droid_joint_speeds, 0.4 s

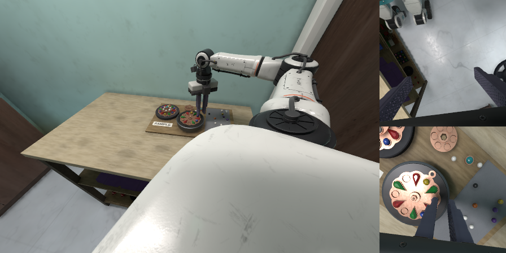R joints 79 98 -79 96 -88 89 38, 325 -583 78, 0 0 -100, -64 -77 0, 21. L joints -23 147 49 66 136 -115 23, 417 308 455, 0 0 -100, 0 100 0, 128. Torso joints 326. Base. Head -61 43. Camera 111 -72 481, 36 -64 -68, -87 -49 0

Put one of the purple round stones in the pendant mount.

[0.26, 0.42, -0.42, -0.24, 0.00, -0.15, -0.59, 0.84, 0.00, -0.01, 0.00, 0.02, 0.00, 0.02, 0.00, 0.00, 0.006, 0.000, 0.000, 0.000, 0.00, 0.00]
